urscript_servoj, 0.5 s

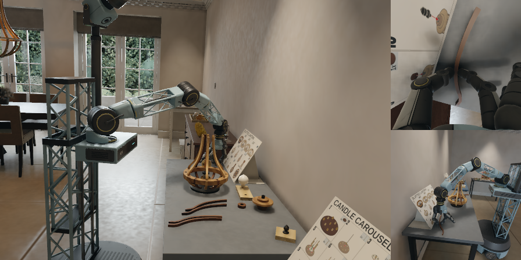R joints -35 70 27 60 -31 56 -146, 646 645 24, 0 1 -100, -87 -49 -1, 6, tips 0 -15 176, 30 124 158, 0 14 178, -30 123 158. Torso joints 494. Base. Camera 655 -1475 674, -8 98 -20, 99 10 5
servoj([-0.6132, 1.2230, 0.4655, 1.0496, -0.5340, 0.9706, -2.5527])
rq_move(245)
set_thumb([0.000, -0.015, 0.176])
set_index([0.030, 0.124, 0.158])
set_middle([0.000, 0.014, 0.178])
set_ring([-0.030, 0.123, 0.158])
set_torso([0.494])
set_base([0.000, 0.000, 0.0000])

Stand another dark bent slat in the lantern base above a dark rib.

servoj([-0.6077, 1.1987, 0.4694, 1.0696, -0.5271, 0.9792, -2.5437])
rq_move(255)
set_thumb([0.000, -0.006, 0.172])
set_index([0.030, 0.109, 0.170])
set_middle([0.000, 0.000, 0.171])
set_ring([-0.030, 0.108, 0.169])
set_base([0.000, 0.000, 0.0003])
